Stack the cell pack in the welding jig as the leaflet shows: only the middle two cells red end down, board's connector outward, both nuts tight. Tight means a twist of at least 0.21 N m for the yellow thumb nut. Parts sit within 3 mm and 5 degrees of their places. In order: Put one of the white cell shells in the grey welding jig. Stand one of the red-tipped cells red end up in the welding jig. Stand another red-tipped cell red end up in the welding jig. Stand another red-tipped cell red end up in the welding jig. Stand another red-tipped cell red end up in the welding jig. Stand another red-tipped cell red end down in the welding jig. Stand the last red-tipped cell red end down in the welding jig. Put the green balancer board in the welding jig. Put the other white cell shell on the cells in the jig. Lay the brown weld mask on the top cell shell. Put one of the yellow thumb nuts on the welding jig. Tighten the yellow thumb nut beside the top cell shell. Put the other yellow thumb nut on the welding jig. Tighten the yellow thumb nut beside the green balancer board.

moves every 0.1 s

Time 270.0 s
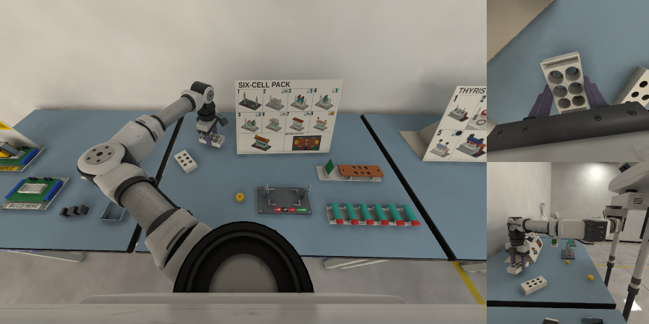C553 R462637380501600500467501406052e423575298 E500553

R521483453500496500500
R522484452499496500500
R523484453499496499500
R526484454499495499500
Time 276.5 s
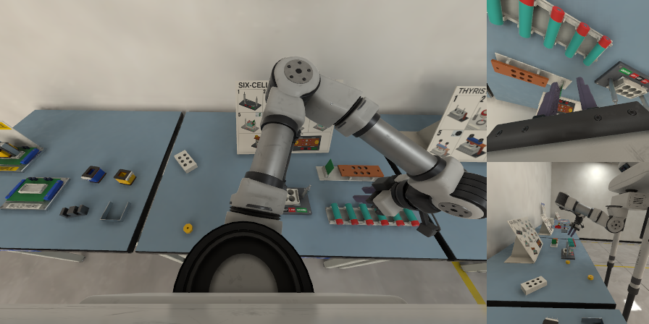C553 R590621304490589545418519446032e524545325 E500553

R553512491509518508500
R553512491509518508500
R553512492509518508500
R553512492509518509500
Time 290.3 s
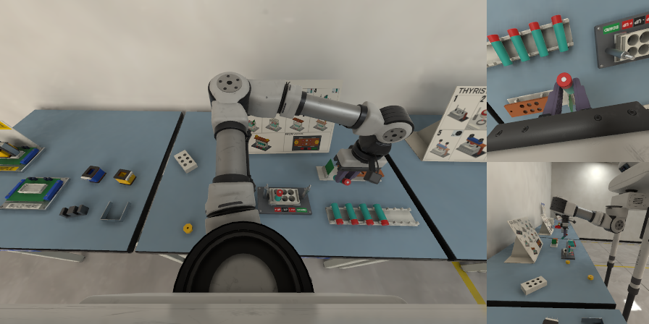C553 R575619318500600494400500503020e486555333 E500553

R449493517477500501500
R447493511477500501500
R445494505476500501500
R444495497476500502500
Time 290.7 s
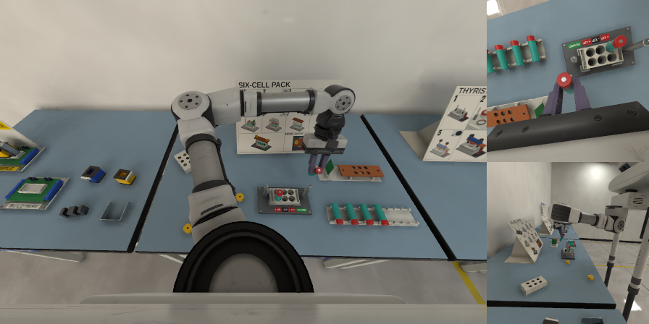C553 R553616323499592462400500503020e465565329 E500553

R445495490476500502500
R450496485478500501500e464517483
R457498483481500501500e470499483
R469499486486501501500e479493487
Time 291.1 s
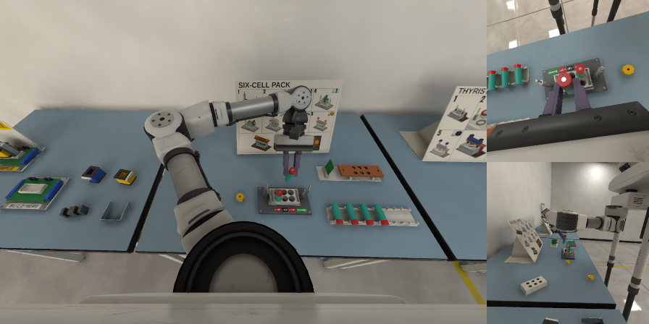C553 R532615318499576435400500503020e450570322 E500553

R480499491491501501500
R491500495
hold
hold
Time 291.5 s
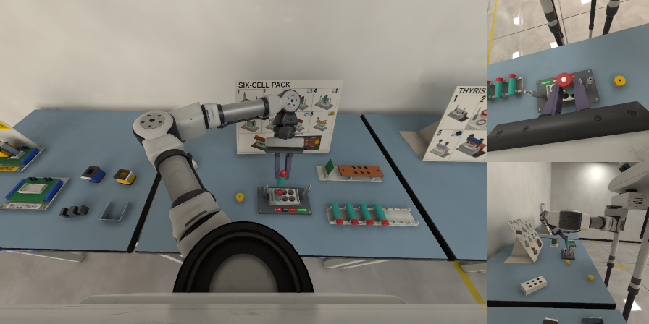C553 R527614315498571429400500503020e446570320 E500553

hold
R500506500
R500514500
R500522500
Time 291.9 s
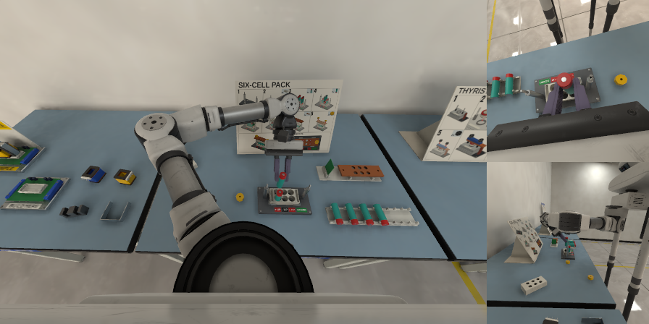C553 R527618315497571429400500503020e446572320 E500553

R500527500
R500527500
R499523500
R499517500
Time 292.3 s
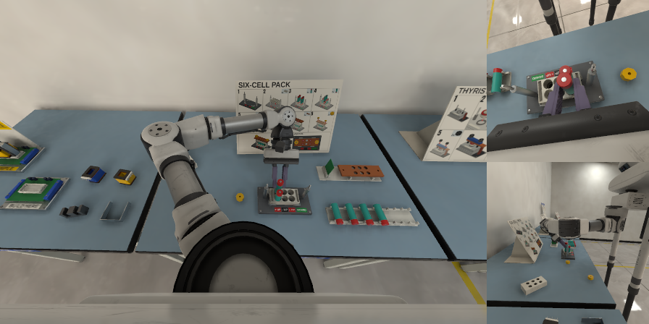C553 R527629315497571429400500503020e446578321 E500553

R500512500
R500510500e500502500
R500510500e500502500
R500508500e500502500
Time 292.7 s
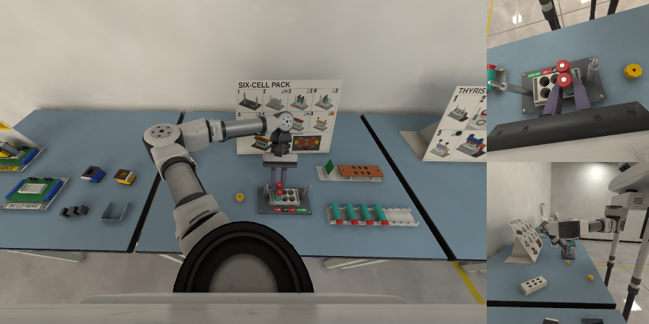C553 R527633315498571430400500503020e446580321 E500553

R500506500
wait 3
R500500500500500500512
R500501500
hold
hold
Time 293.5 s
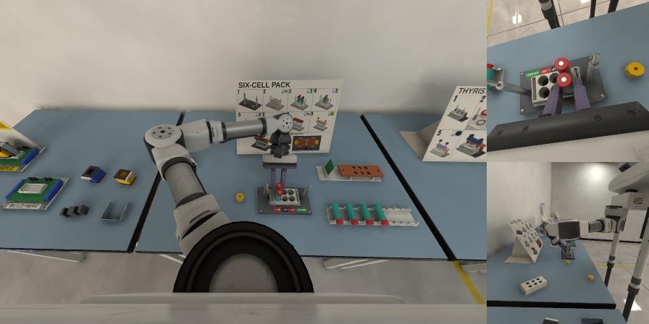C553 R527634315498571429400500503020e447580321 E500553

hold
hold
hold
hold
R500494500
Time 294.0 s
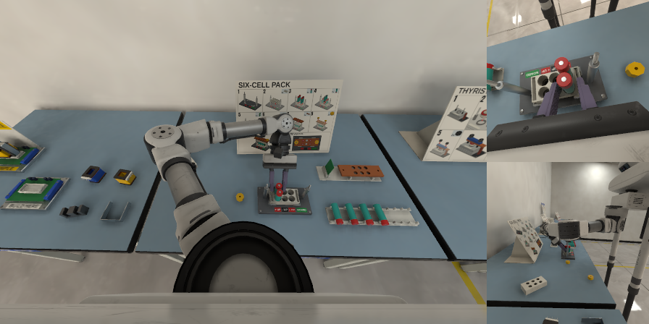C553 R527634315498571429400500503032e447581321 E500553

R500487500
R500476500
R503468500501500500500
R513466498507500500500
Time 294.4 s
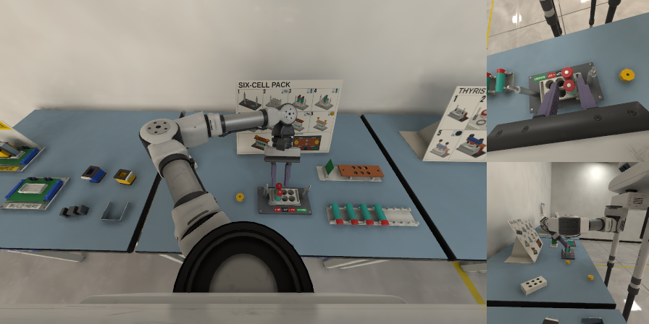C553 R528624315498572431400500503032e446576321 E500553

R523468495514500500500
R533470492520500499500e517462507
R540473492523500499500
R545483491525500499500
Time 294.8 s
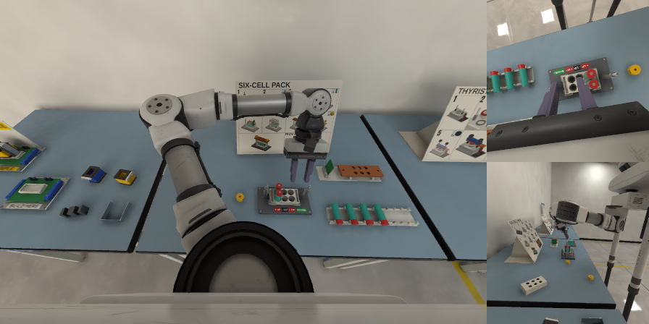C553 R542612312498589455400499503032e453562324 E500553

R547494490525500499500
R548505489525500499500
R549512490525500499500
R550516490524500498500e558481510
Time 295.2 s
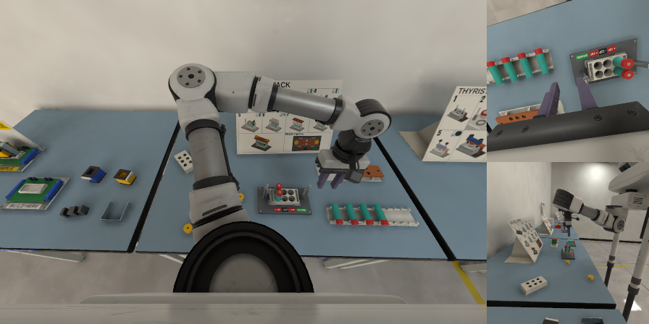C553 R562615307498600490400499503032e472548328 E500553

R550517490524500498500e564494511
R549517489524500498500e570506510
R549516489524500499500e576503503
R549516489524499499500e580498493
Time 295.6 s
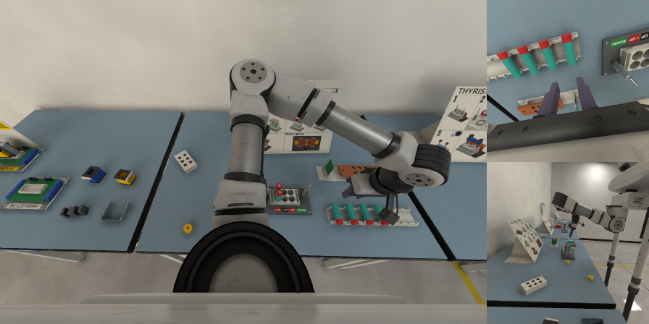C553 R580621303500598520400499503032e501547331 E500553

R550515490525499499500e582507488
R549515490525500499500e580512482
R548516489524500499500e578510473
R544515490522500499500e570503466
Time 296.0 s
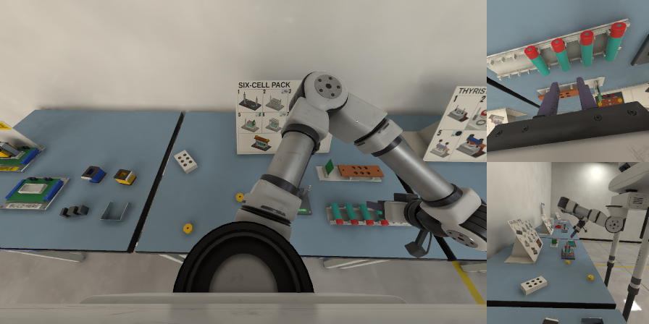C553 R603628298501583556400500503032e534550323 E500553

R538512491520500499500e559501464
R528508494515500499500e542503471
R517506497510500500500
R508504499
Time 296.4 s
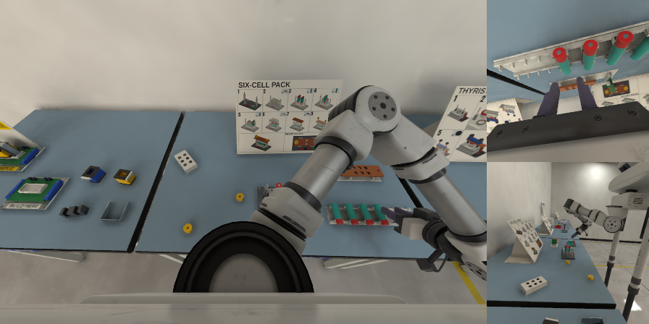C553 R614631295502571570400500502032e553551311 E500553

hold
hold
hold
R499505501
R499512501
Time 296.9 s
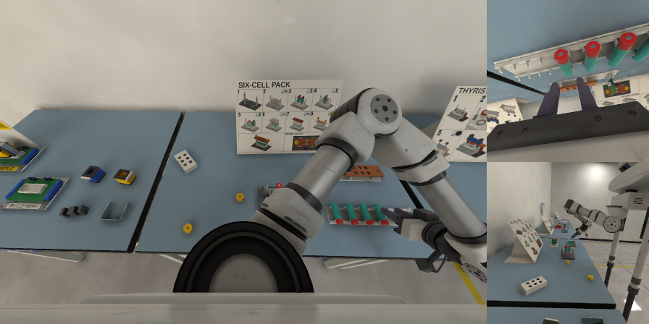C553 R614632296502571571400500503032e554552310 E500553

R499519501
R499522500
R499520500
R500514500500499500468
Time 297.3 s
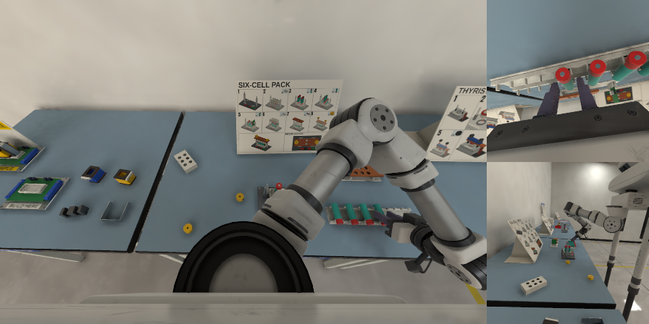C553 R613640296501571571400500502032e556556310 E500553

R500508500
hold
hold
hold
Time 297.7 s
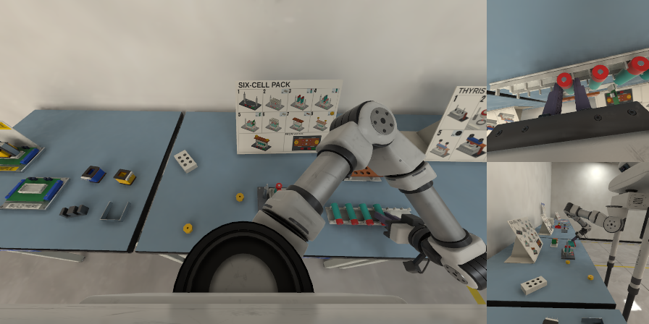C553 R614642296501571571400500502020e556558310 E500553

hold
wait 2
R500494500
R499487500
R497475499495500500500
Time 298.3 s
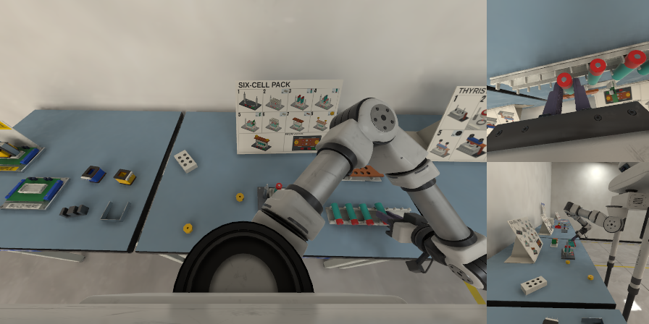C553 R613638296501571570400500502020e556556310 E500553

R493468498489500500500
R482468498482500500500
R469474496477500501500
R457482496475500501500
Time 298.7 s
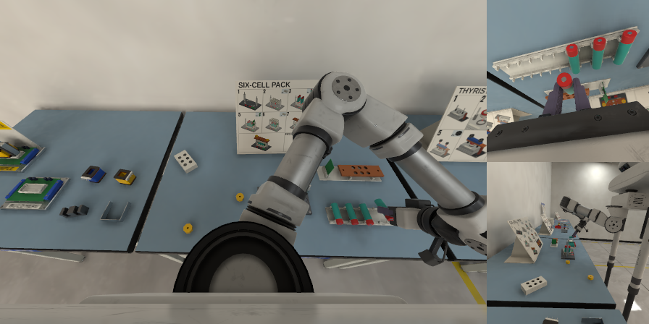C553 R604626294501588548400500502020e540548319 E500553

R450489496475500501500
R447492496475500501500e427512529
R447492496475500501500
R447492496474499501500
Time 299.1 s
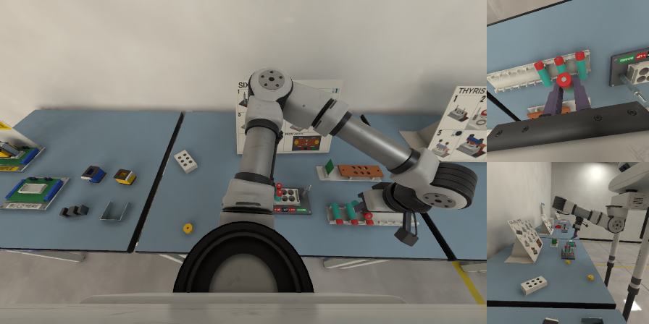C553 R582622293501599514400500503020e511551331 E500553

R447492495474499501500
R447491497474500501500
R449491499474500501500
R452492505474500501500
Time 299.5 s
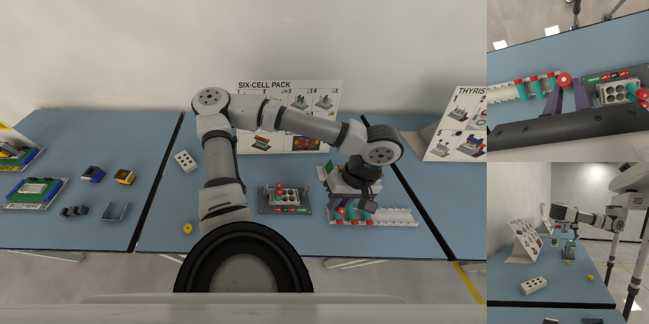C553 R563618292500598482400500502020e479563333 E500553

R456493511474500502500
R461494518474500502500
R465495524475500501500
R471496527477500501500
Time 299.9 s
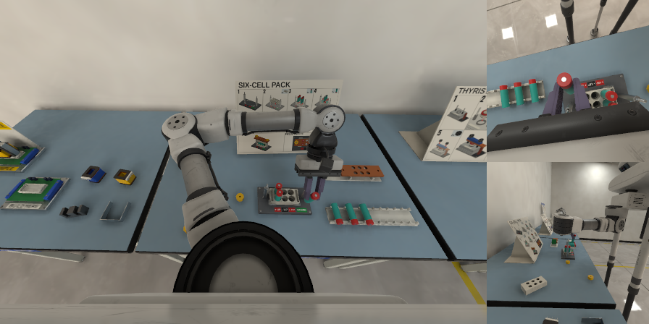C553 R545615300499583445400500502020e458577327 E500553

R477497528479501501500
R485499523485501501500
R491500515490500501500e498501499
R496500507
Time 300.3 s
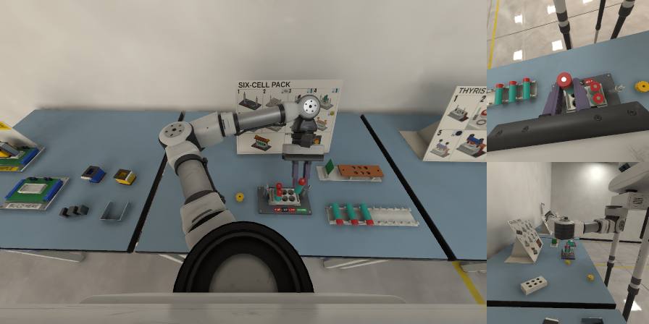C553 R540614308498571429400500502020e455582325 E500553

hold
hold
R499507500
R499514500
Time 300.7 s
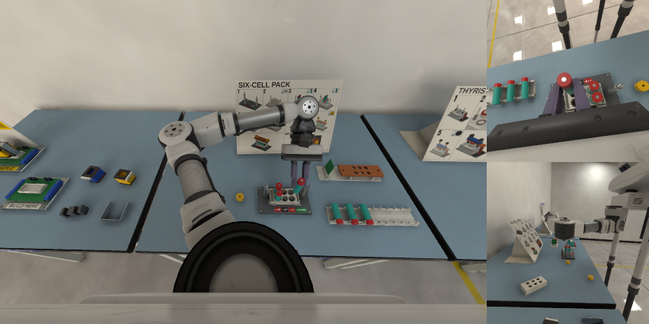C553 R539616309498571429400499502020e454582325 E500553

R499522500
R500528501
R500527500500500499500
R500523500
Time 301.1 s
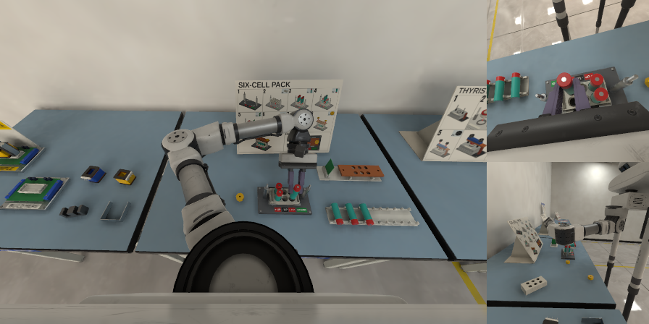C553 R539627309499570429400500502020e454588324 E500553

R500516500
R500512500
R500510500
R499510500
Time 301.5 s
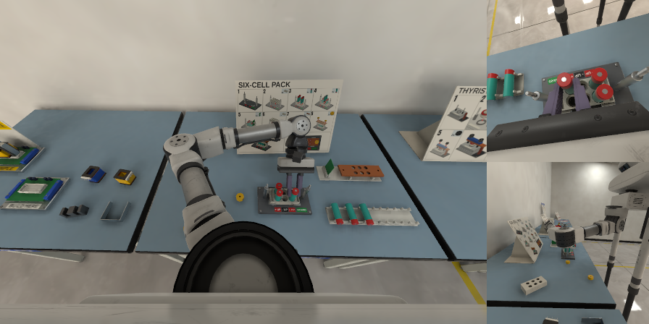C553 R539632309499570429400500502020e454591324 E500553

R500508500
R500506500
hold
hold
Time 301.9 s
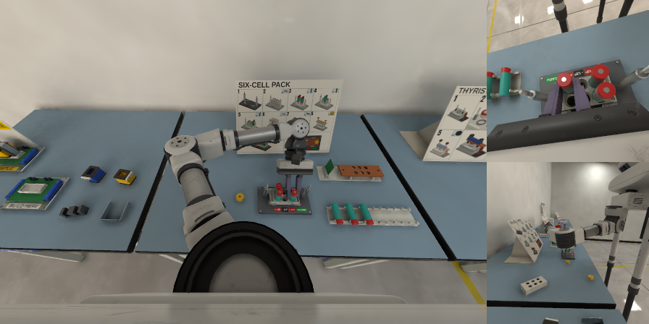C553 R539634309499571429400500502020e454592323 E500553

hold
R500501500500500500512
hold
hold
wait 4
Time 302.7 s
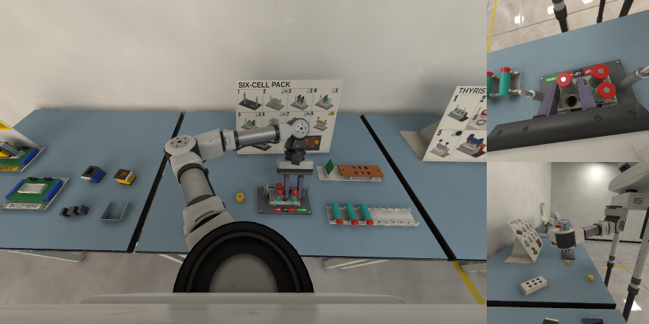C553 R539634309499570429400500502032e454593323 E500553

hold
R500494500
R500486500
R501474499e500483503
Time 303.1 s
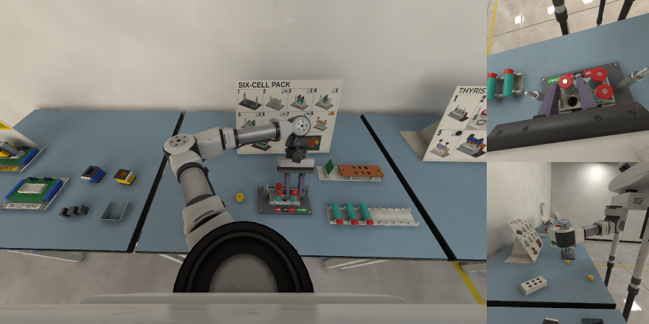C553 R539630309499570429400500502032e454591323 E500553

R502467496503500500500
R507470486510500500500
R513478475518500500500
R517483470524500499500
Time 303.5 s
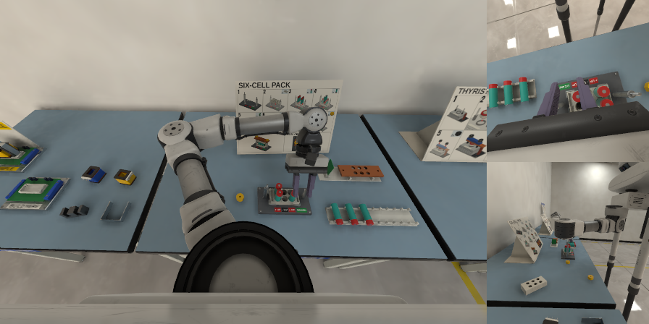C553 R543620301498583444400500502032e454581325 E500553

R520486470526500499500
R524491474526500499500
R529497481526500499500
R535504489526500499500
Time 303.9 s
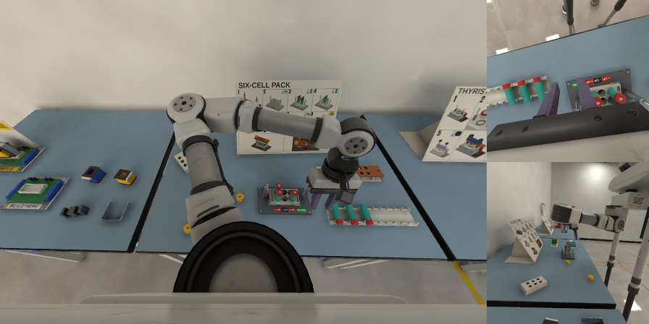C553 R554617292499598479400500502032e465564329 E500553

R540509496526500499500
R543513502527500499500
R545515505527500499500
R546515506527500499500
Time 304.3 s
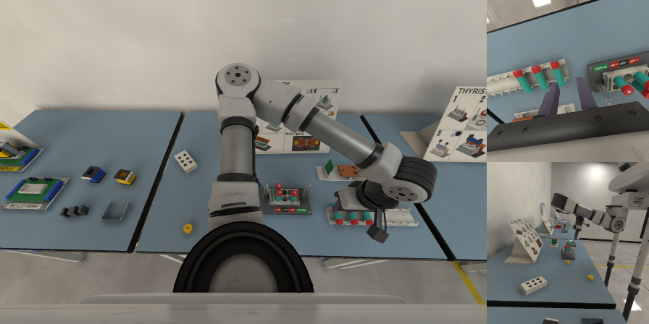C553 R572623292500598518400500503032e494550332 E500553

R547514506527500499500e581497492
R547514506527500499500e580506487
R546514505526500499500e578504478
R542512505525500499500e571499471
